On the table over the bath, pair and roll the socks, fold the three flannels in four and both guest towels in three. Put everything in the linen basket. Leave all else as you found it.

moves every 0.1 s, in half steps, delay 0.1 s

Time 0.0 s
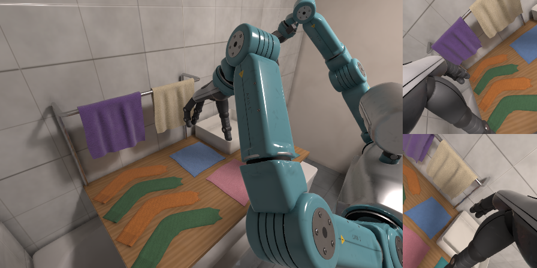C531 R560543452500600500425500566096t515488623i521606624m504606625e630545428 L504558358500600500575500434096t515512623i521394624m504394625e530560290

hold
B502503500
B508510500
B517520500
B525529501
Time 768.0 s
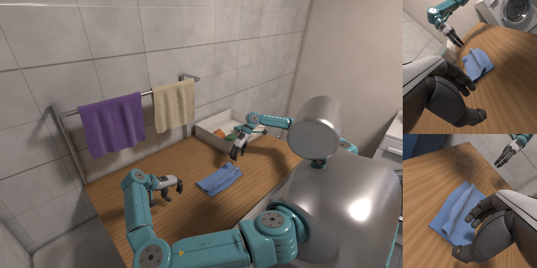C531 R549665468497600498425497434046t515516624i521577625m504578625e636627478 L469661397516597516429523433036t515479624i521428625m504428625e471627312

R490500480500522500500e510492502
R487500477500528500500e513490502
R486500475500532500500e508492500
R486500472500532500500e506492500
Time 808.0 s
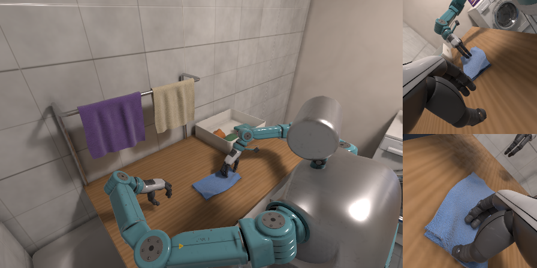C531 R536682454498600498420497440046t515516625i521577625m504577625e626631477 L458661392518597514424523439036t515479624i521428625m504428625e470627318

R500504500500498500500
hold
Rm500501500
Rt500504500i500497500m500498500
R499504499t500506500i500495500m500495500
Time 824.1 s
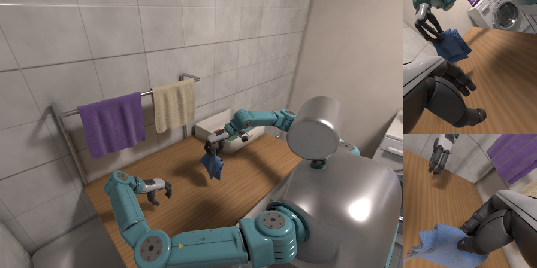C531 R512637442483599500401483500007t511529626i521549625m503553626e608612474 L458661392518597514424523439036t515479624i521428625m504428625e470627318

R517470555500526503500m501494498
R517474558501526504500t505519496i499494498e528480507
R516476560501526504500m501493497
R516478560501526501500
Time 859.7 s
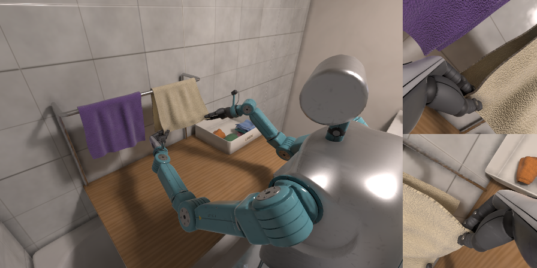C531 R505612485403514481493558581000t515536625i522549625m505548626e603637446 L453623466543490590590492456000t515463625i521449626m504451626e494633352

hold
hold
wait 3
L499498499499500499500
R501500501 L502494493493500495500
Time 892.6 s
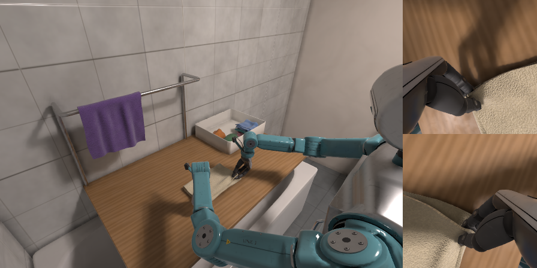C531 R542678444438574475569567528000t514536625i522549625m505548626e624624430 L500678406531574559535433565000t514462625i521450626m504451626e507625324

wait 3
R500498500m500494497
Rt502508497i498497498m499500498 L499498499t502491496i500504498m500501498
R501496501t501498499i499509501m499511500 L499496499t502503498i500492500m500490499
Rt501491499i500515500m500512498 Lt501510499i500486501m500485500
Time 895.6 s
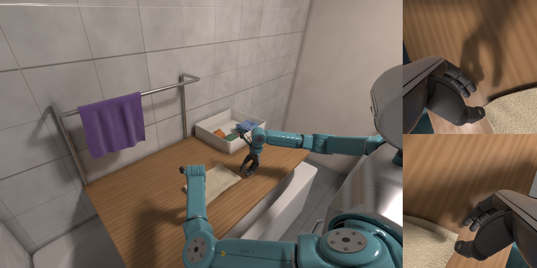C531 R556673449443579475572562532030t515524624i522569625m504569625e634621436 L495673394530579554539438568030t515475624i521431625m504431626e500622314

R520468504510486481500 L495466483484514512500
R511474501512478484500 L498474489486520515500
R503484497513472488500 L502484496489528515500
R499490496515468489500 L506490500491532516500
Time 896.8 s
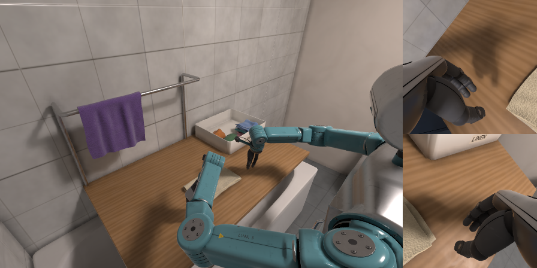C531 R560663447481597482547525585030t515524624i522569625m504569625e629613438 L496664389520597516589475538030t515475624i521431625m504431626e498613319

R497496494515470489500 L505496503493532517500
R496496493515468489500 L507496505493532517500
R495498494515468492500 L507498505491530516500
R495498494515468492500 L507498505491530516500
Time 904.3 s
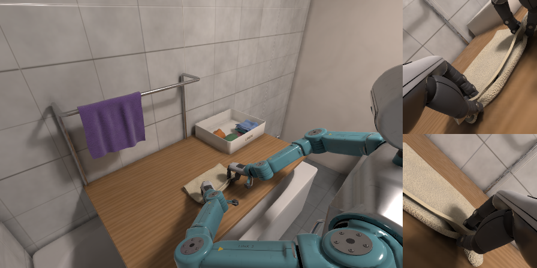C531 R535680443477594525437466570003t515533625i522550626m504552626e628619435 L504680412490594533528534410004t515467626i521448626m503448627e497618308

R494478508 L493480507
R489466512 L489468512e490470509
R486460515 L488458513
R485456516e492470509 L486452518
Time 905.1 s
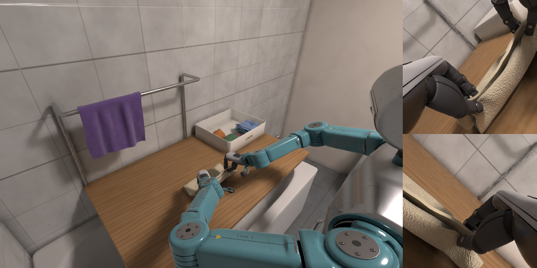C531 R530665448477594525437466570003t515533625i522551626m503552626e625609438 L498665418490594533528534410004t515467626i521447626m503448627e493605313

R477458526 L476458524499500499500
R477458526499500499500 L475458525497500497500
R480456526499500499500 L476456524
R482454522499500499500 L480454520
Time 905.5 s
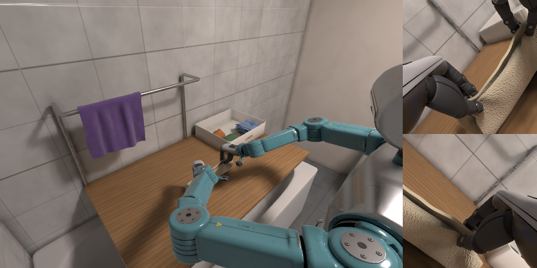C531 R525656454478595524436468570003t515533625i522551626m503552626e622603438 L493656423492595531528532410004t515467626i521447626m503449627e493597317

R485452519 L485452516
R488448513 L487450512
R491448511501500501500e496470504 L491448511500500503500e500462506
R494448508503500503500e498470504 L493448507503500503500e497462503
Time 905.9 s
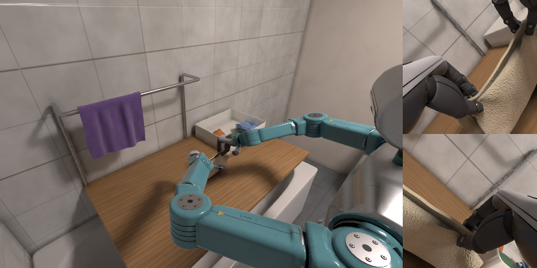C531 R522646457479595523436468570003t515533625i522551626m503552626e621598439 L490646426492595531528532410004t515467626i521447626m503449627e493590319

R497446505504500504500e501474504 L496446504503500503500e497468497
R499446501505500503500e504476504 L499446501503500503500e496474493
R501446499505500503500e504476504 L501446499504500504500e496474490
R506448495504500504500e508478506 L503448495504500504500
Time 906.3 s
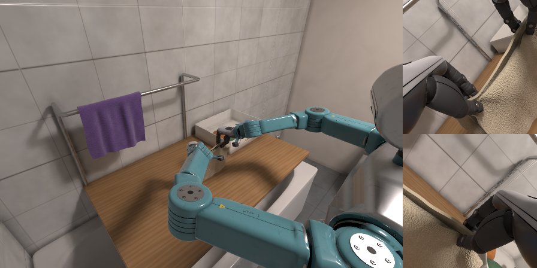C531 R521634458476594526437465569003t515533625i522551626m503552626e621592440 L489634427489594533527535410004t515467626i521447626m503449627e492584318

R507448493504500504500e508478506 L506448492505500503500
R509454492504500504500e508480506 L509454489505500503500
R508462491 L509460489503500503500
R508470491503500503500 L506470492503500503500
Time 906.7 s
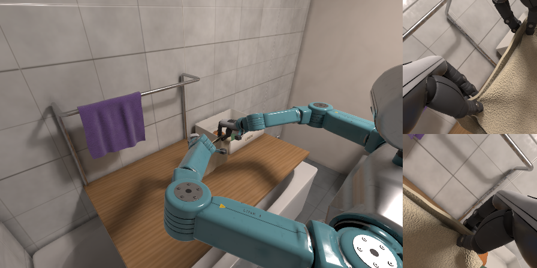C531 R523624457473592529438461568003t515533625i522551626m503552626e623588441 L491624426487592537526539412004t515466626i521447626m503449627e491580315

R507480493 L506480495
R503490497 L503490497
hold
R500500500 L500500500
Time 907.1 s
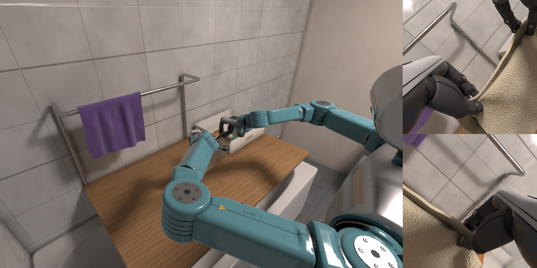C531 R524620456472591530439459568003t515533625i522551626m503552626e624587441 L492620425486592538526540412004t515466626i521447626m503448627e491579314

hold
hold
hold
hold
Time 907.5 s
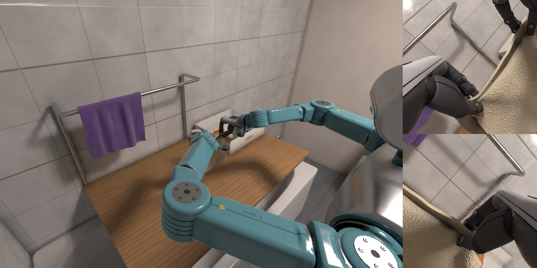C531 R524620456472591530439459568003t515533625i522551626m503552626e624587441 L492620425486592538526540412004t515466626i521447626m503448627e491579314

hold
hold
B502496500
B504488500
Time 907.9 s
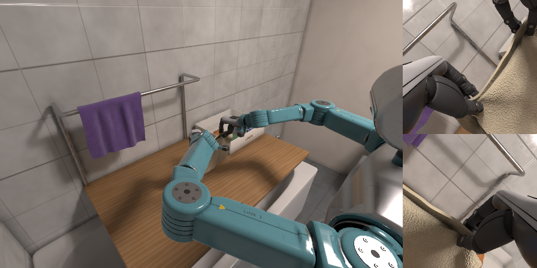C531 R524620456472591530439459568003t515533625i522551626m503552626e624587442 L492620425486592538526540412004t515466626i521447626m503448627e491579314

B506478500
B509469500
B512461500
B514454501
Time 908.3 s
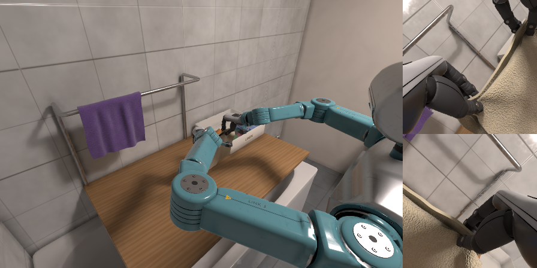C531 R530620465473591530439459568003t515533625i522551626m503552626e631587453 L498620434486592538526540412004t515466626i521447626m503448627e498579326

B515448501
B516443501
B517439500
B518437500
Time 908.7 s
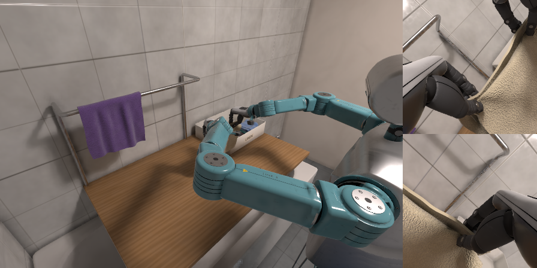C531 R542620486472591530438459568003t515533625i522551626m503552626e645587476 L510620455486592538526540412004t515466626i521447626m503448627e512579347

B519436501
B519436501
B518437500
B517440500
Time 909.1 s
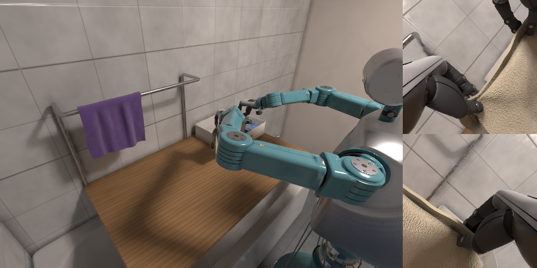C531 R558620512472591530438460568003t515533625i522551626m503552626e660587501 L526620481486592537526540412004t515466626i521447626m503448627e527579373

B516445501
B515451501
B513458500
B510465500
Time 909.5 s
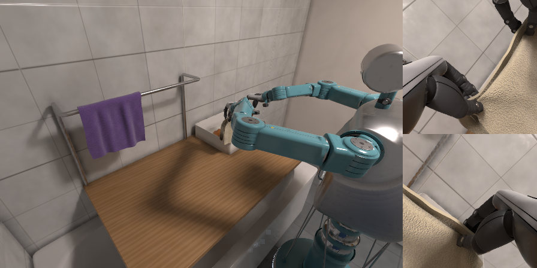C531 R570620533472591529438460567003t515533625i522551626m503552626e672587521 L538620502486592537526540412004t515466626i521447626m503448627e539579392

B508473500
B505481500
B502491500
hold
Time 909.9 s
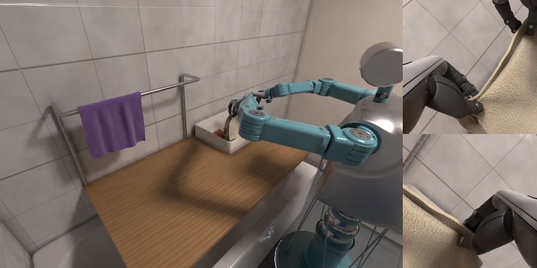C531 R576620543472591529438460568003t515533625i522551626m503552626e677587529 L545620512486592537526540412004t515466626i521447626m503448627e544579400

B500500500
B501498500
B501497500
B501496500
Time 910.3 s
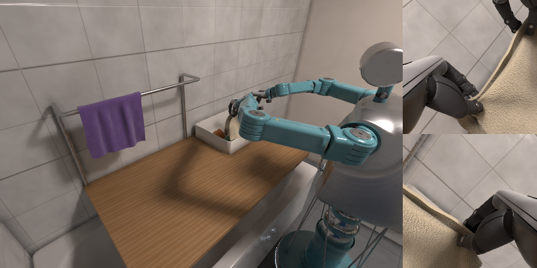C531 R576620543472591530438459567003t515533625i522551626m503552626e677587529 L544620512486592538526540412004t515466626i521447626m503448627e544579401

B502495500
B502494500
B502494500
B502493500
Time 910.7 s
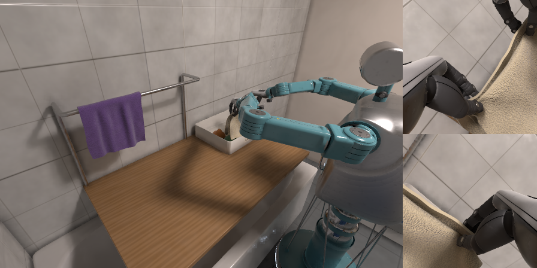C531 R577620545472591530438460567003t515533625i522551626m503552626e678587531 L546620514486592537526540412004t515466626i521447626m503448627e546579403

B502493501
B502492501
B502492500
B502491500
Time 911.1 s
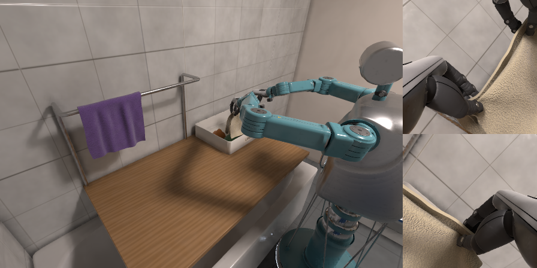C531 R579620548472591530438459567003t515533625i522551626m503552626e680587534 L547620516486592538526540412004t515466626i521447626m503448627e548579406

B503491500
B503490500
B503490500
B503490500
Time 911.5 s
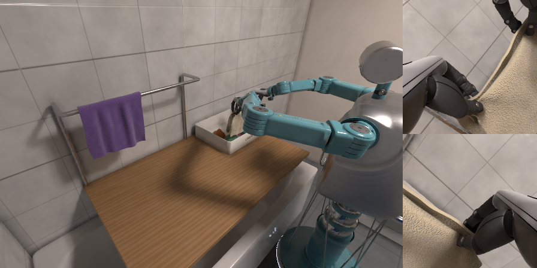C531 R581620551472591530438460567003t515533625i522551626m503552626e682587538 L550620520486592537526540412004t515466626i521447626m503448627e550579409

B503490500
B503490500
B503490500
B503490500
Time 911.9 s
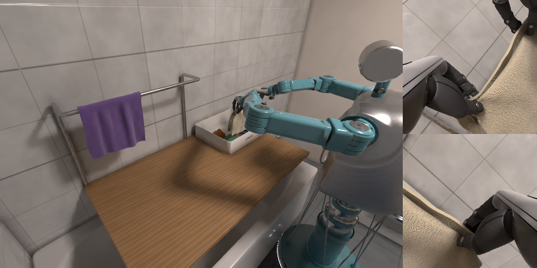C531 R584620555472591530438459567003t515533625i522551626m503552626e685587542 L552620524486592537526540412004t515466626i521447626m503448627e552579414

B503490500
B503491500
B502491500
B502491500
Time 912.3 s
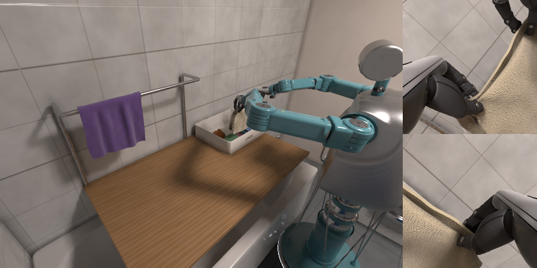C531 R586620559472591529438460567003t515533625i522551626m503552626e687587546 L554620528486592537526540412004t515466626i521447626m503448627e555579417

B502492500
B502493500
B502493500
B502493500
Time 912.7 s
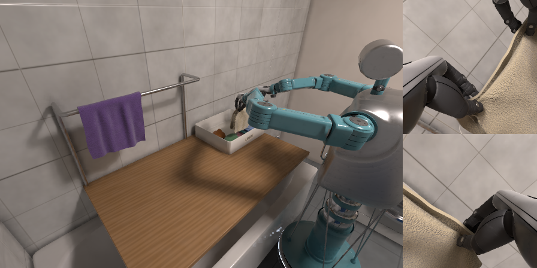C531 R588620562472591530438460567003t515533625i522551626m503552626e689587549 L556620531486592537526540412004t515466626i521447626m503448627e556579420

B502494500
B502495500
B501496500
hold
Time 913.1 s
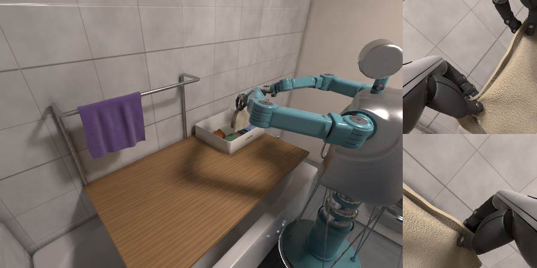C531 R589620565472591529438460567003t515533625i522551626m503552626e690587551 L558620533486592537526540412004t515466626i521447626m503448627e558579422

B501498500
hold
hold
hold
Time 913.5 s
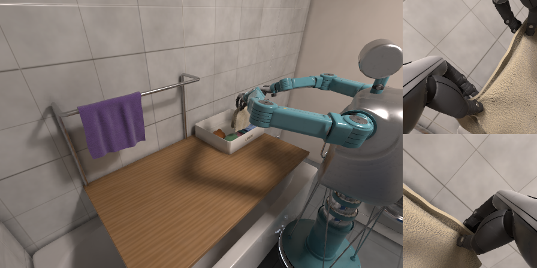C531 R590620565472591529438460567003t515533625i522551626m503552626e690587552 L558620534486592537526540412004t515466626i521447626m503448627e558579423

hold
hold
hold
hold
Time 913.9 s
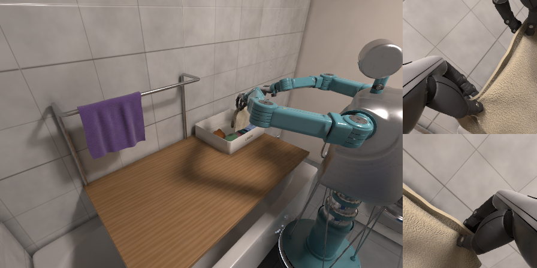C531 R590620565472591530438459567003t515533625i522551626m503552626e690587552 L558620534486592537526540412004t515466626i521447626m503448627e558579423

hold
hold
hold
hold
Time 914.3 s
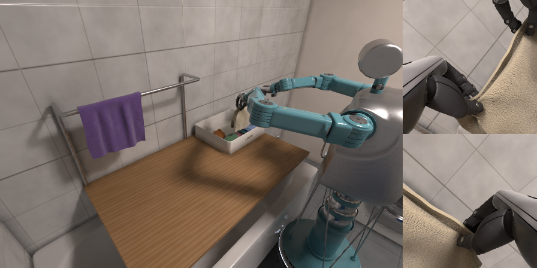C531 R590620565472591530438459567003t515533625i522551626m503552626e690587552 L558620534486592537526540412004t515466626i521447626m503448627e558579423

hold
hold
hold
hold
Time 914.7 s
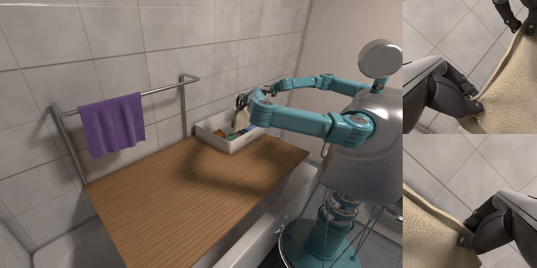C531 R590620565472591530438459567003t515533625i522551626m503552626e690587552 L558620534486592537526540412004t515466626i521447626m503448627e558579423

hold
hold
hold
hold
hold
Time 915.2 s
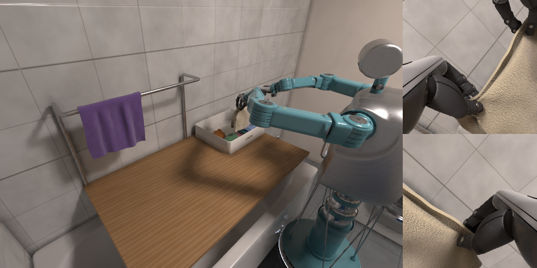C531 R590620565472591530438459567003t515533625i522551626m503552626e690587552 L558620534486592537526540412004t515466626i521447626m503448627e558579423

R500498500 L500498500
Re500504503 Le497504500
Re498508504 Le497508500
Re500512506 Le496510498
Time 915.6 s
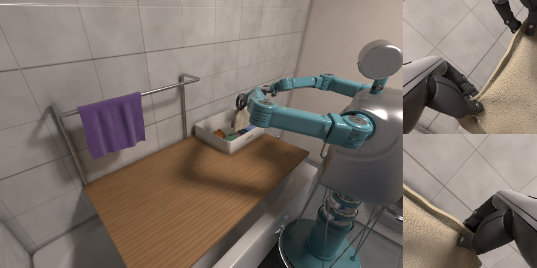C531 R590620565472591529438460567003t515533625i522551626m503552626e690588552 L558620534486592537526540412004t515466626i521447626m503449627e557580423

R500496500e498512507 L500494500e496508498
Re497516508 Le494512500
Re497516508 Le493516498
Re497518508 Le492518500
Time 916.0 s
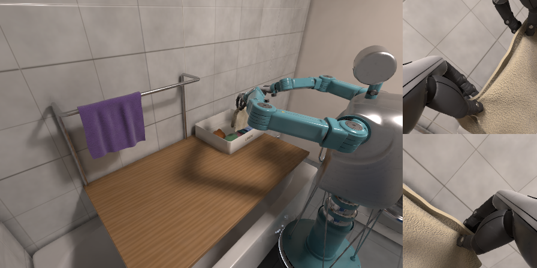C531 R590620565472591529438459567003t515533625i522551626m503552626e690591554 L558620534486592537527540412004t515466626i521447626m503449627e556582423

Re495520510 Le493518501
R500498500e494522511 Le493520501
R500496500e494522511 L500498500e493522501
Re494522511 Le491522502
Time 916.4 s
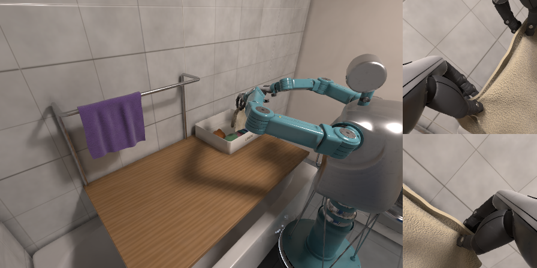C531 R590620565472591530438459567003t515533625i522551626m503552626e688596556 L558620534486592538526540412004t515466626i521447626m503449627e555587423

Re492524509 Le491524502
Re492522509 Le491524502
R500500500e492522509 Le493522504
Re492524509 Le493524504
